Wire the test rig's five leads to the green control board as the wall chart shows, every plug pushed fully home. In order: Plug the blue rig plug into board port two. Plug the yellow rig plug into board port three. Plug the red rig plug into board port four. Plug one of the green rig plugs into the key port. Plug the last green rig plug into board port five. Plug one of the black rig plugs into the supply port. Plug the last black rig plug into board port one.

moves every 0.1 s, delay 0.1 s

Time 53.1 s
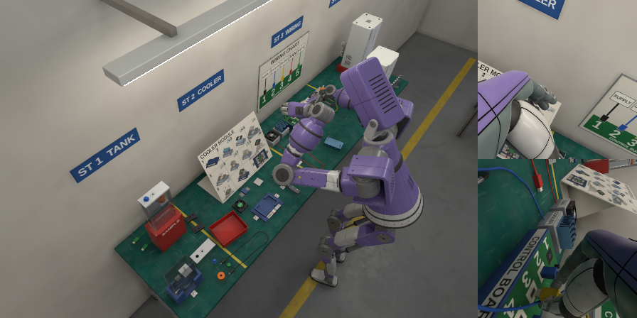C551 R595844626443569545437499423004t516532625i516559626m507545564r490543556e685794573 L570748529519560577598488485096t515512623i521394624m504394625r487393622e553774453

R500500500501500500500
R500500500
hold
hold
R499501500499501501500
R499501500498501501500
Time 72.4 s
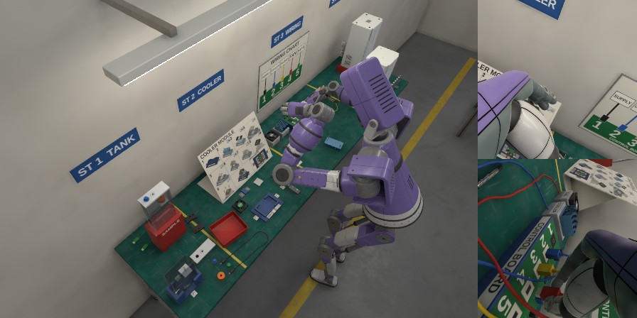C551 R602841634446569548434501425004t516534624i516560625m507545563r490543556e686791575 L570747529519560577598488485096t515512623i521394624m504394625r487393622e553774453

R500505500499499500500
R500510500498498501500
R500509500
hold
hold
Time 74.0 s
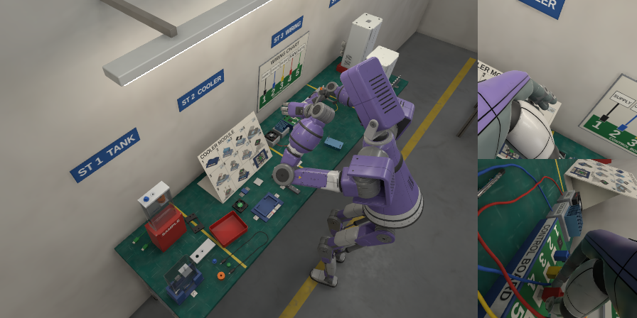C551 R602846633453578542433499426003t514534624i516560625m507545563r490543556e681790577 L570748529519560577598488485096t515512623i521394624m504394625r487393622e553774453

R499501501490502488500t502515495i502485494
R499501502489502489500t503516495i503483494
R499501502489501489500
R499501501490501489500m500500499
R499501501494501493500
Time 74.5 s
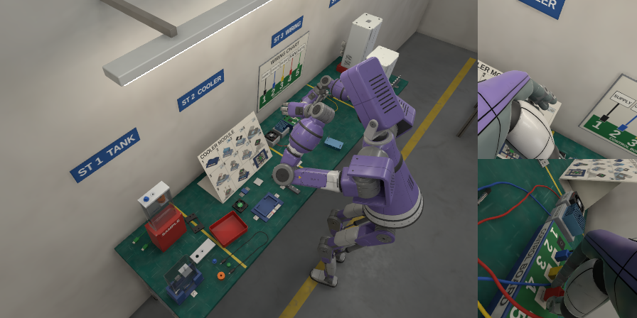C551 R601846634470591528431499428002t513535624i516560625m507545563r490543556e669786581 L570748529519560577598488485096t515512623i521394624m504394625r487393622e553774453

hold
hold
hold
hold
hold
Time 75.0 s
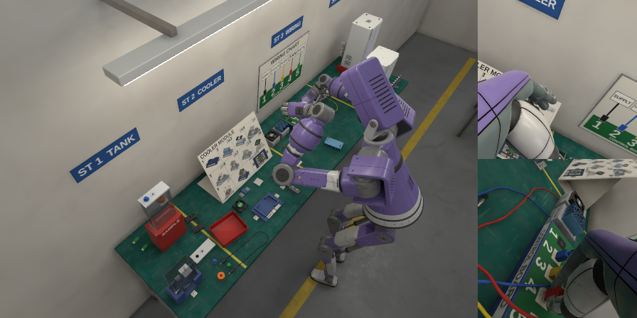C551 R601846634472592526430499428001t513535624i516558625m507545562r490543556e668785582 L570747529519560577598488485096t515512623i521394624m504394625r487393622e553774453

hold
hold
hold
hold
hold
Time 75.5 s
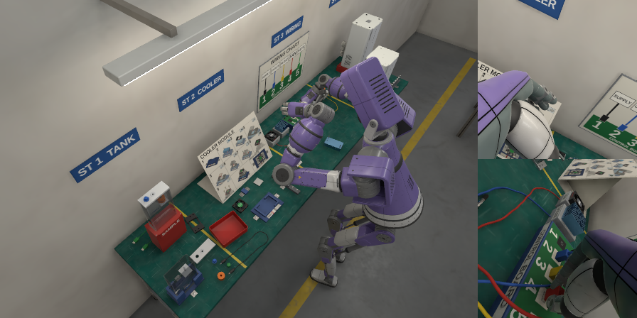C551 R601846634472592526430499428000t514536624i516558625m507545562r490543556e668785582 L570747529519560577598488485096t515512623i521394624m504394625r487393622e553774453

hold
hold
hold
hold
hold
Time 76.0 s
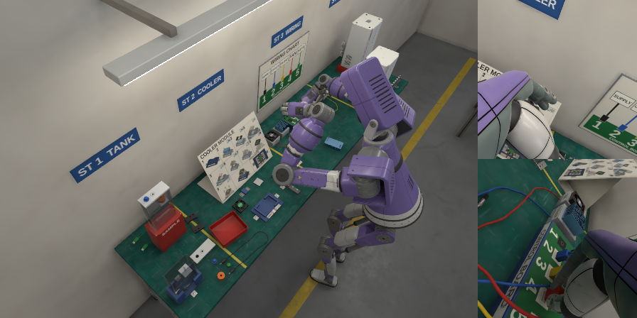C551 R601846634472592526430499428000t514537623i516557625m507545562r490543556e668785582 L570747529519560577598488485096t515512623i521394624m504394625r487393622e553774453

hold
R500502501496504500500
R501504502492508501500
R500504502493509502500
R500504501497508501500
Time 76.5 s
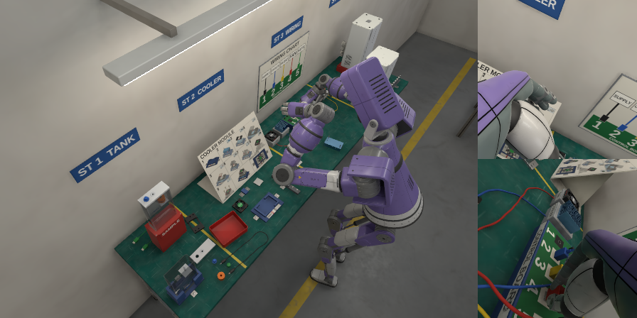C551 R602847634473594521425493435000t514538623i516556624m507545562r490543556e666786582 L570747529519560577598488485096t515512623i521394624m504394625r487393622e553774453

R500504501500507500500
R500503501500506500500
R500503500500506500500
R500504500500505500500
R500504501500500500500
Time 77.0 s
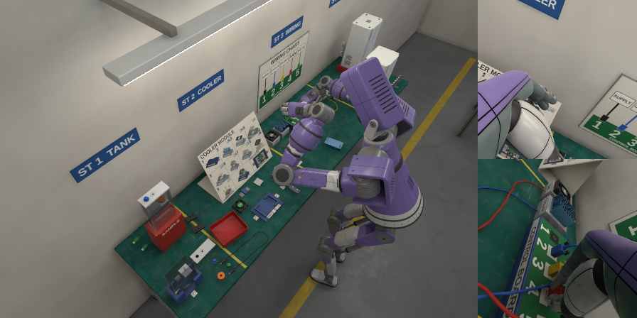C551 R602847634475594524418492443000t513537623i516557625m507545562r490543556e671787581 L570747529519560577598488485096t515512623i521394624m504394625r487393622e553774453

R500504502500495500500
R500504502500493500500
R501505501500494499500t504515495i503484494
R500505501500496499500
hold
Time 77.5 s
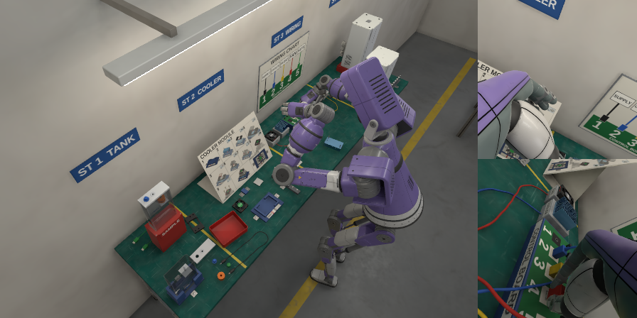C551 R602847634473594521423492436001t513536623i517559625m507545562r490543556e666786581 L570747529519560577598488485096t515512623i521394624m504394625r487393622e553774453

hold
R501505500
hold
hold
R500505502499499498500t504517494i501481493
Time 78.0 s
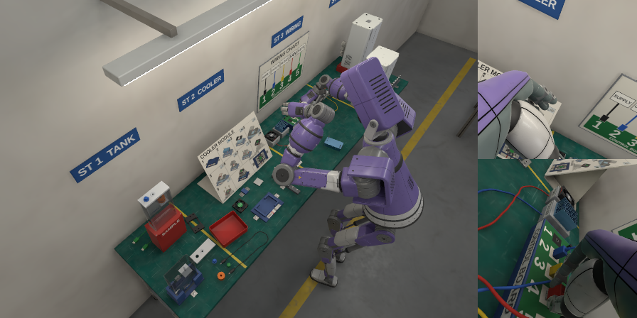C551 R602847634473594521423492436002t513536624i518560626m507545562r490543556e666786581 L570747529519560577598488485096t515512623i521394624m504394625r487393622e553774453

R500505502497498497500t504518494i501480492
R500506501497502498500
R500506501499507499500
R500507501500509499500
R500507501500509500500
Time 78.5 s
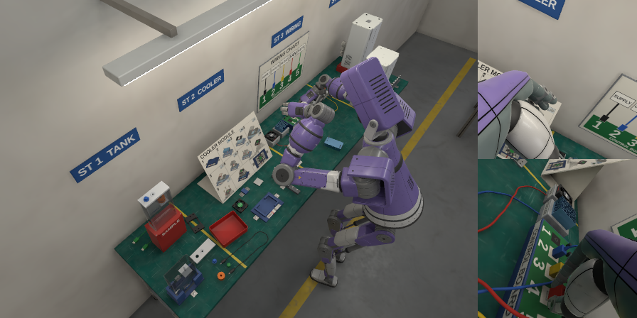C551 R602847634476595520420492441002t512536624i515560625m507545562r490543556e666786581 L570747529519560578598488485096t515512623i521394624m504394625r487393622e553774453

R500507501500509500500
R500507501500507500500
R501507502500501499500
R501507502500494499500
R501507502500492499500
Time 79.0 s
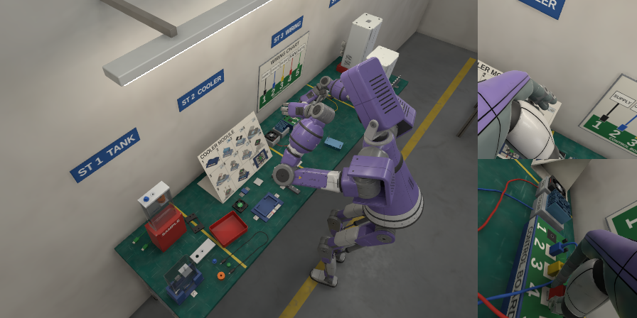C551 R602847634476595521417491445002t511535624i515560625m507545562r490543556e669786581 L570747529519560578598488485096t515512623i521394624m504394625r487393622e553774453

R501507502500493499500
R500507502500496499500
hold
hold
R501506501
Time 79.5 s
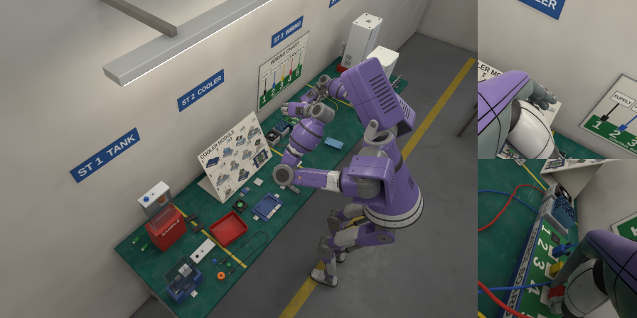C551 R602847634475595519421491440002t511535624i515560625m507545562r490543556e665785582 L570747529519560578598488485096t515512623i521394624m504394625r487393622e553774453

R501507501501500499500t506522492i504477491m500500501
R501507500504500499500t507529487i506470485
R501508500507501499500t507530486i505469484
R501509500i503468484
R501510501502502499500
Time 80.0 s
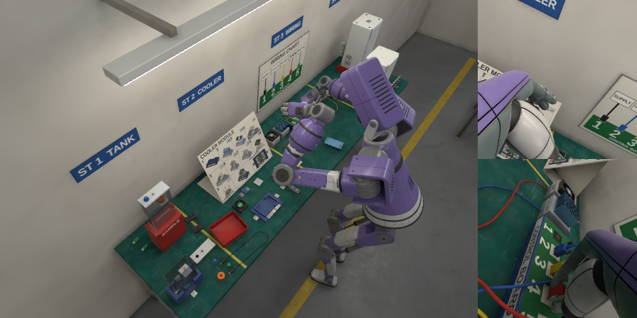C551 R602848634476594525420495440000t510537623i517560626m507545563r490543556e670786581 L570747529519560578598488485096t515512623i521394624m504394625r487393622e553774453

R501511502500502500500
R501511502500502500500
R501510502500502500500
R501511502
hold
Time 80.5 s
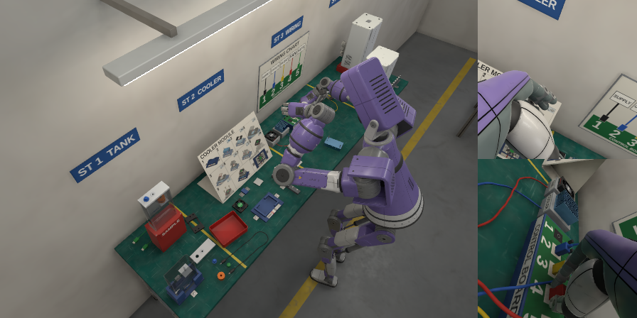C551 R602849634475593525419494442001t510537623i516560625m507545563r490543556e671787580 L570747528519560578598488485096t515512623i521394624m504394625r487393622e553774453

R501512502
hold
R501512502501499498500
hold
hold
hold
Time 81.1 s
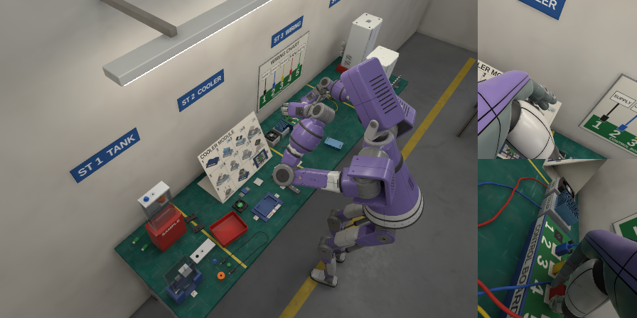C551 R602849634475593525419494441001t510537623i516560625m507545563r490543556e671787581 L570747528519560578598488485096t515512623i521394624m504394625r487393622e553774453

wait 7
R501510502
R500508502t507521492i504476490m500500502r500499502
R500505502501497496500t506504498i501493497m500500504r500499505
R500501502502494495500t505493501i499505500m500498508r500497509
R500500502t505491501i499506500m499499509r500498508
R500499501t504491501i499506500r500499507
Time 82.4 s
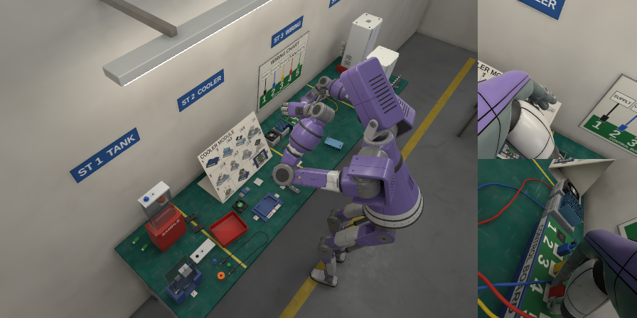C551 R602848634477594525422498437007t514532624i516564625m507543571r490540563e669786581 L570747529519560577598488485096t515512623i521394624m504394625r487393622e553774453

Ri499504500m500500503r500500506
R499500500501500500500i499503500m500501503
hold
Rt499499501r499501502
R499499499r499501501
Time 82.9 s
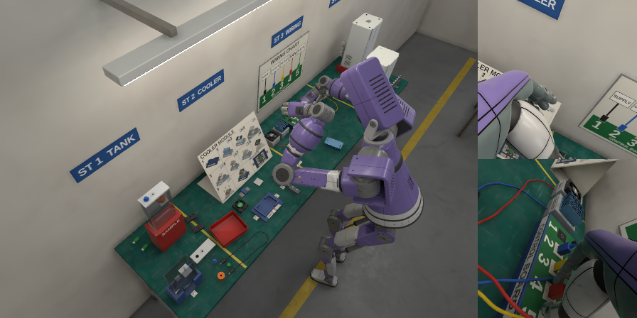C551 R602848634477594526422499437014t516526624i515567625m506544575r490540568e669786581 L570747529519560577598488485096t515512623i521394624m504394625r487393622e553774453

R500492497
R502484495r500501500
R504473494t500501500m500500499r500500499
R505465494500500501500t500502499i500499500r501500498e522487503
R497459494500500505500i500498500
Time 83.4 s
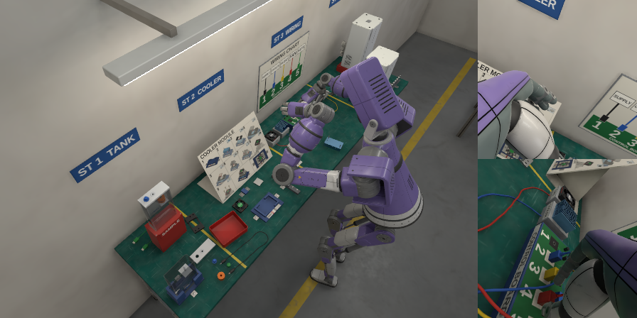C551 R603840633477594527422499437015t515526625i515568625m506544575r490541568e675783582 L570747529519560577598488485096t515512623i521394624m504394625r487393622e553774453

R486457494500501510500r500500498
R474458495499503516500
R467459495499503520500
R465459496499504522500
R465456496499504523500
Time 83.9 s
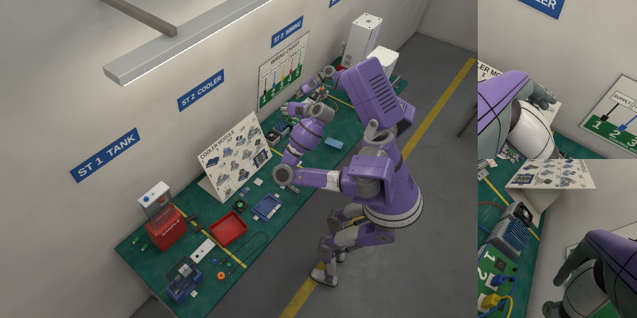C551 R590815630453584528423477441013t515528624i515567625m506544574r490541566e681780582 L570747529519560577598488485096t515512623i521394624m504394625r487393622e553774453

R468454495498505523500
R471451495497505522500e493513495
R475451495495505521500
R476449496494505521500
R479449496493506521500
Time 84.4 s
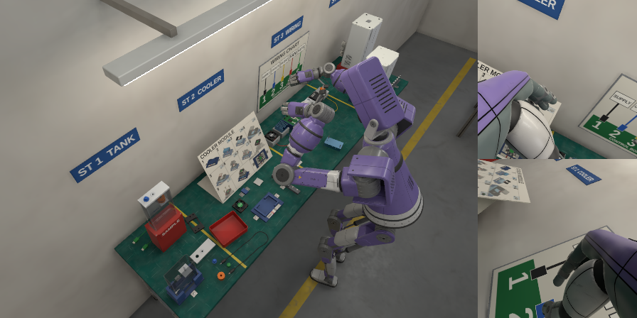C551 R574789627428563528433445450013t515528624i515567625m506544574r490541566e678785580 L570747529519560577598488485096t515512623i521394624m504394625r487393622e553774453

R481448496492506520500
R484446496491507520500
R485446496489507519500
R486444496486507519500e489503500
R487444496484507518500e491498502
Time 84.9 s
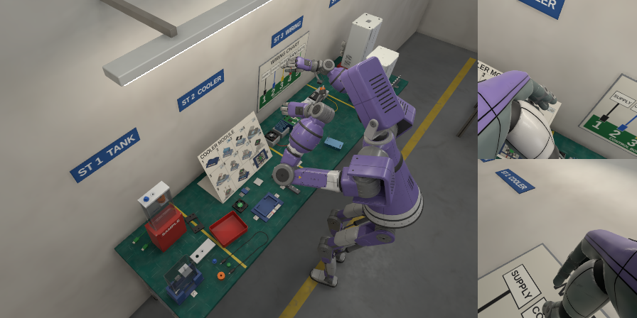C551 R565760625413541528452418471013t515528624i515566625m506544574r490541566e673787580 L570747529519560577598488485096t515512623i521394624m504394625r487393622e553774453

R488445495481508517500
R488447494479508514500
R490460493482506510500
R493475492487503505500
R495486493490502503500
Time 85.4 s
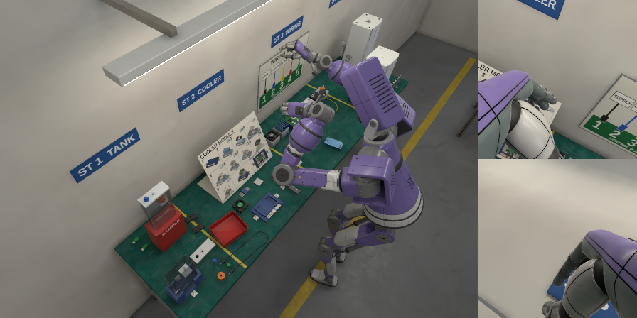C551 R559737622409531527469405504013t515528624i515566625m506544574r490541566e677769587 L570747529519560577598488485096t515512623i521394624m504394625r487393622e553774453

R496487496490503502500
R497489498490503501500
R497490497490503501500
R494491491488502499500
R491490486485502497500
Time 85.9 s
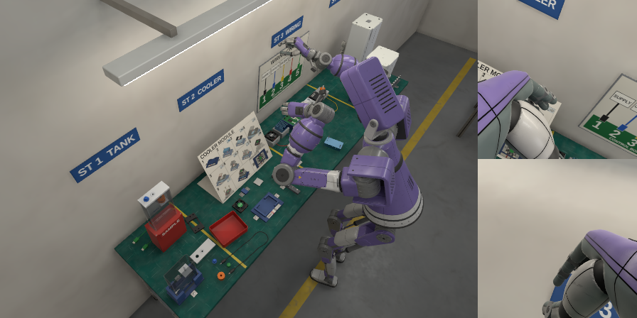C551 R557731619409534525472407523013t515528624i515566625m506544574r490541566e679754589 L570748529519560577598488485096t515512623i521394624m504394625r487393622e553774453

R491491483484502495500
R490494478482502493500
R490499469480501488500
R490504458479500483500
R495510450481499478500
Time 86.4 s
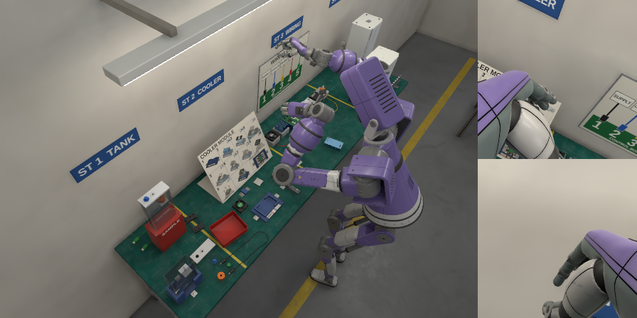C551 R552730605417554513459425552013t515528624i515566625m506544574r490541566e674745589 L570748529519560577598488485096t515512623i521394624m504394625r487393622e553774453

R500515446484498475500
R508518447488498474500
R515519449490498473500
R521519452493498473500
R526519455496498473500
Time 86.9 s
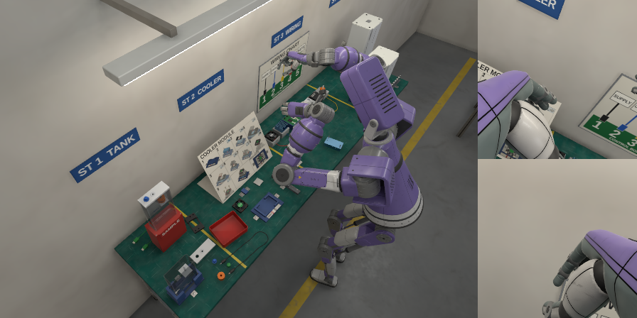C551 R559740578449586497432462562013t515528624i515566625m506544574r490541566e666737589 L570748529519560577598488485096t515512623i521394624m504394625r487393622e553774453

R532518459498497472500
R535516464500497473500e488483496
R532513472501498477500e491484496
R523509481501499483500
R513506489500500490500
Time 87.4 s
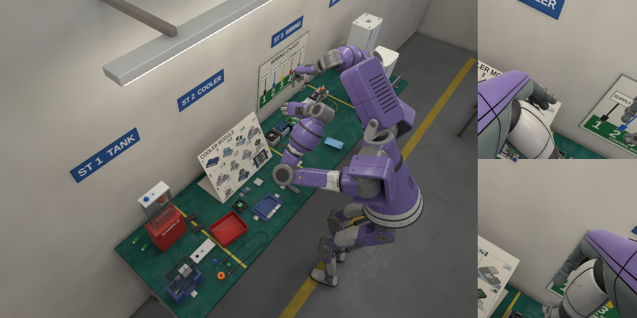C551 R576749561489599496420493559013t515528624i515566625m506544574r490541566e660730587 L570748529519560577598488485096t515512623i521394624m504394625r487393622e553774453

hold
hold
hold
hold
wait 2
R499500500
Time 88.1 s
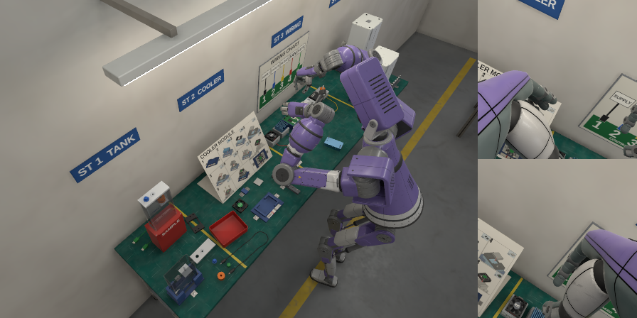C551 R577749560492600496420496560013t515528624i515566625m506544574r490541566e660730587 L570748529519560577598488485096t515512623i521394624m504394625r487393622e553774453

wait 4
B500502500
B501504500
B502506500
B503508500
B503511500
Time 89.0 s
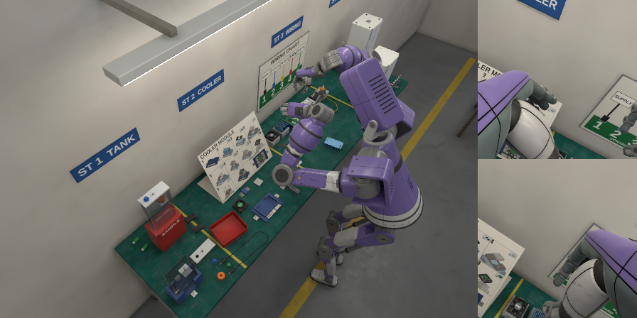C551 R576749559492600495420496560013t515528624i515566625m506544574r490541566e658730586 L569747528519560577598488485096t515512623i521394624m504394625r487393622e552774452

B504513500
B504515500
B505517500
B506519500
B506521500
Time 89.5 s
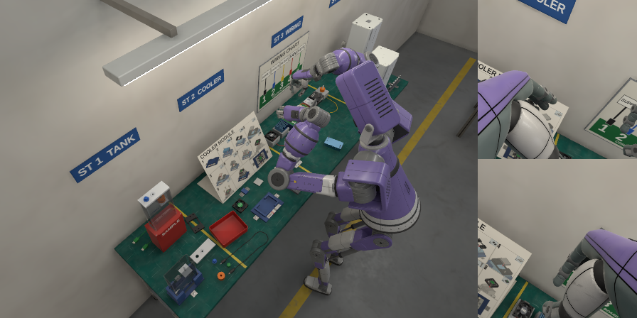C551 R570749553492600495420496560013t515528624i515566625m506544574r490541566e652730579 L563747522519560577598488485096t515512623i521394624m504394625r487393622e546774445

B506523500
B507525500
B508527501
B509528501
B509530500
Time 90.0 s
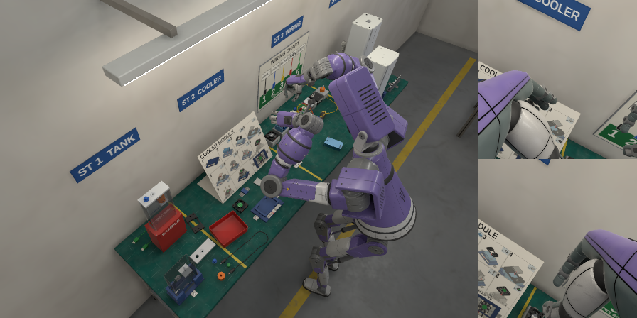C551 R561749543492600495420496560013t515528624i515566625m506544574r490541566e643730569 L554747512519560577598488485096t515512623i521394624m504394625r487393622e537774435

B509531500
B509532500
B510534500
B510536500
B511537500
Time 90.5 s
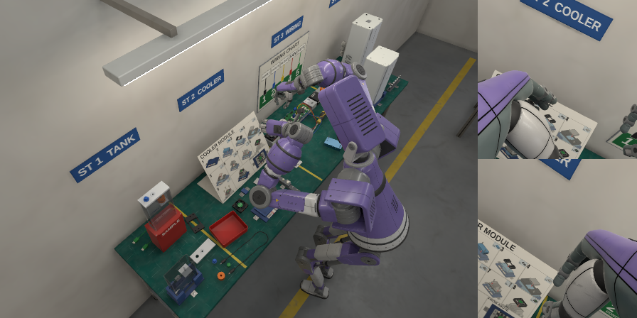C551 R550749530492600495420496560013t515528624i515566625m506544574r490541566e630730556 L542747499519560577598488485096t515512623i521394624m504394625r487393622e525774422

B511537500
B511539500
B512541501
B512541501
B512541500
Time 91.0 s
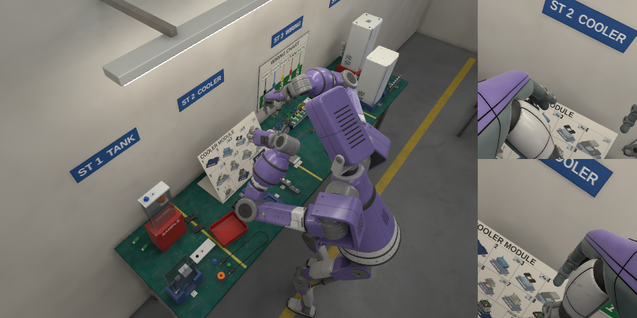C551 R535749515492600495420496560013t515528624i515566625m506544574r490541566e616730540 L528747484519560577598488485096t515512623i521394624m504394625r487393622e510774406

B512541500
B512542500
B512543500
B513543500
B513542501
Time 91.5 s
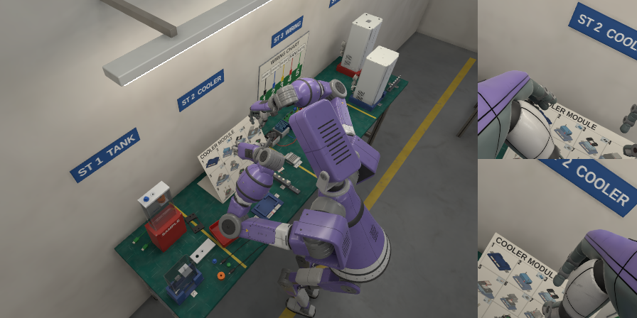C551 R520749498492600495420496560013t515528624i515566625m506544574r490541566e601730524 L513748467519560577598488485096t515512623i521394624m504394625r487393622e495774389

B513543501
B512542500
B512542500
B512542500
B512542500
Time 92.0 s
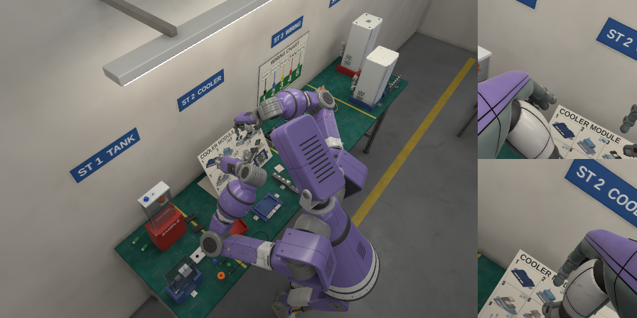C551 R506749483492600496420496559013t515528624i515566625m506544574r490541566e588730510 L498748452519560578598488485096t515512623i521394624m504394625r487393622e483774376

B512541500
B512540500
B511539500
B511538501
B511537501
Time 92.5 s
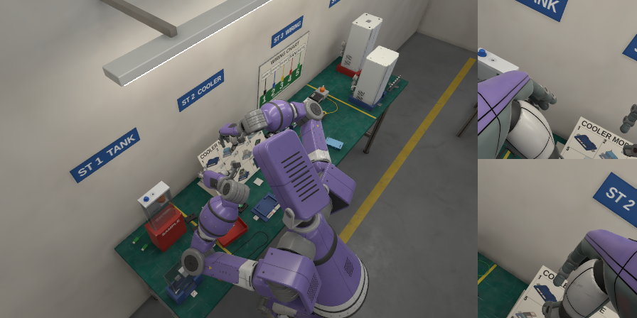C551 R489749465492600495420496559013t515528624i515566625m506544574r490541566e570730491 L482748434519560578598488485096t515512623i521394624m504394625r487393622e465774356

B511536500
B510534500
B509533500
B509531500
B509531500
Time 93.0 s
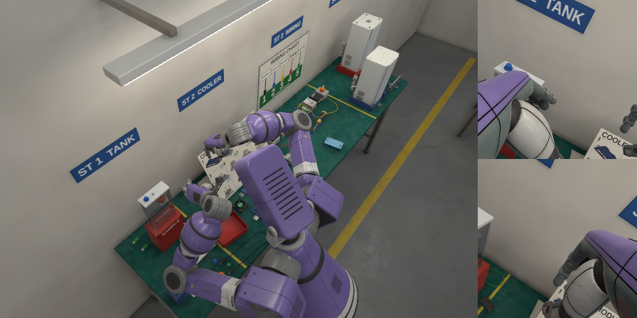C551 R478749452492600496420496559013t515528624i515566625m506544574r490541566e560730480 L470748421519560578598488486096t515512623i521394624m504394625r487393622e455774345

B508528500
B508527500
B507524500
B507523501
B506521501
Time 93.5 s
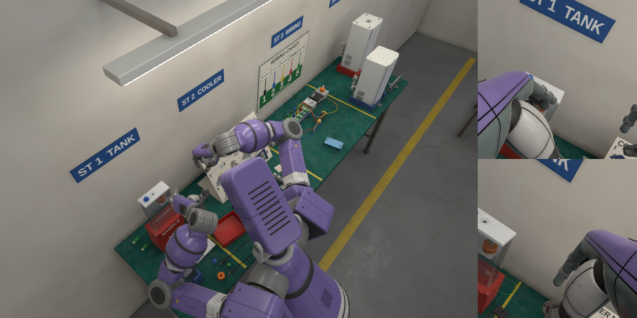C551 R467749441492600496420496559013t515528624i515566625m506544574r490541566e550730469 L460747410519560578598488486096t515512623i521394624m504394625r487393622e445774334

B506519500
B505517500
B504515500
B503513500
B503511500
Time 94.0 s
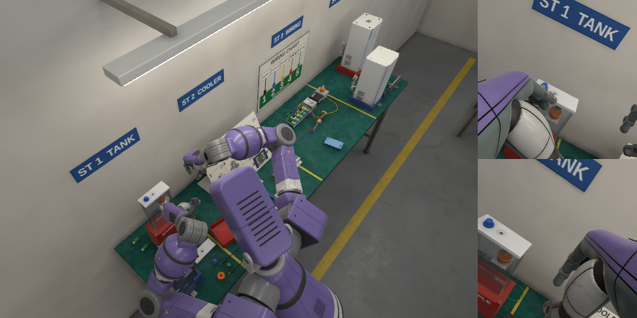C551 R460749433492600495419496559013t515528624i515566625m506544574r490541566e543730461 L453748402519560578598488486096t515512623i521394624m504394625r487393622e438774326

B503509500
B502506500
B501504500
hold
hold
